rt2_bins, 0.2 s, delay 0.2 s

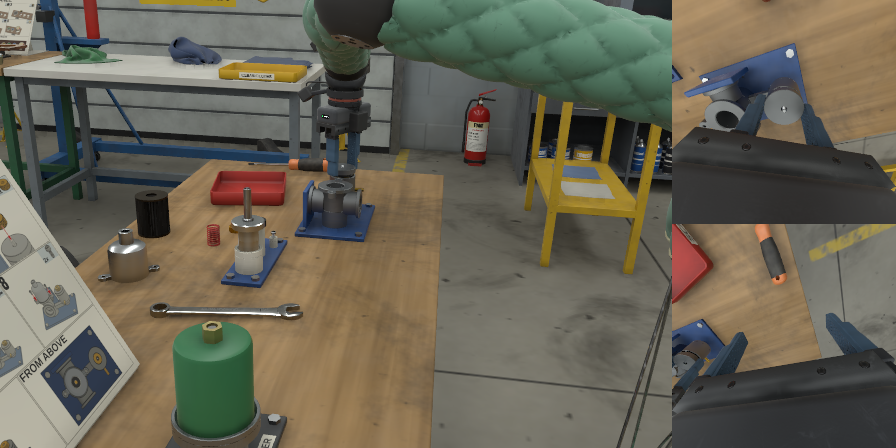R 821 -379 162, 0 0 -100, 0 -100 0, 110. L 756 -125 96, 0 0 -100, -37 -93 0, 50. Camera 399 1098 467, 27 -89 -36, -95 -30 2

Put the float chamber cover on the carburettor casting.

0 128 128 128 128 128 128 0 128 128 127 128 128 128 161
